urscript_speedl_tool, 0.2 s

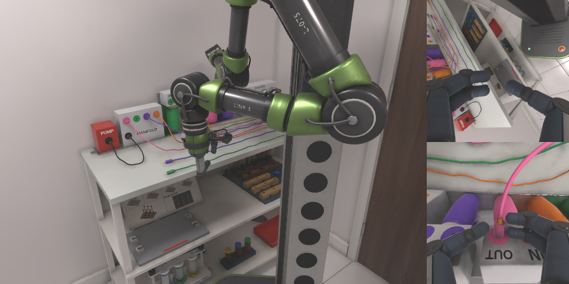R 21 414 1591, -14 98 16, -75 0 -66, 22, tips 0 -20 129, 12 19 130, -12 19 130. L -25 383 762, 20 77 61, -18 64 -75, 21, tips 0 20 130, 12 -18 131, -12 -18 131. Base. Camera 591, -1 40 92, 100 4 0

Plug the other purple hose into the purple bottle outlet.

speedl(in_tool([0.004, 0.005, -0.014, 0.00, 0.00, 0.00]), a=5) # right
rq_move(210) # right
set_thumb([0.000, 0.009, 0.002]) # right
set_index([0.000, 0.000, 0.000]) # right
set_middle([0.000, -0.005, -0.001]) # right
speedl(in_tool([0.000, 0.000, 0.000, 0.00, 0.00, 0.00]), a=5) # left
rq_move(212) # left
set_thumb([0.000, 0.000, 0.000]) # left
set_index([0.000, 0.000, 0.000]) # left
set_middle([0.000, 0.000, 0.000]) # left
set_base([0.000, 0.000, 0.00])
